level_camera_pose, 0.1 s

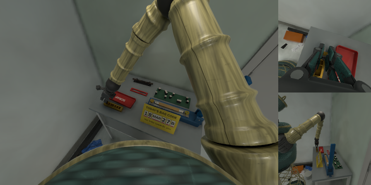R -258 654 501, -47 86 20, 41 1 91, 14. Base. Head -2 49. Camera 731, 0 76 65, 100 0 0
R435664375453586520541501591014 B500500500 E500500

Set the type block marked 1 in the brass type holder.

R435666375453586520541501591010 E501500
